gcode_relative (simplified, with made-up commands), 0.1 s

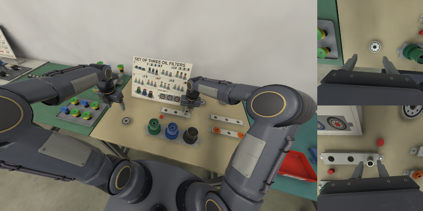R 504 -54 60, 0 0 -100, 10 -100 0, 40. L 354 350 151, 0 0 -100, 0 -100 0, 77. Base. Camera 47 21 621, 62 16 -77, 25 -97 0

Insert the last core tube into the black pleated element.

T1 G91 G1 X-0.1 Y0.1 Z-0.7
